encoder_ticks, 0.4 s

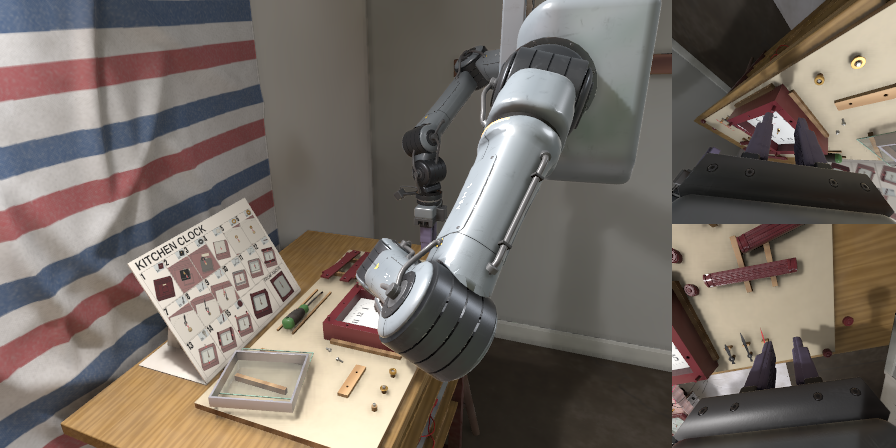R joints 84 54 -124 120 -57 -21 -27, 325 -270 116, 0 0 -100, -3 -100 0, 26. L joints 14 61 -62 128 -35 -33 68, 274 125 112, 20 -48 -85, 74 64 -19, 32. Torso joints 730. Base. Camera -9 960 697, 41 -83 -37, -90 -42 -6
3008,2659,637,3414,1401,1807,1736,26,2207,2736,1347,3506,1645,1669,2826,32,730,0,0,2048

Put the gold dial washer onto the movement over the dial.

3008,2659,637,3414,1401,1807,1736,26,2379,2687,1309,3464,1301,1688,2652,32,730,0,0,2048
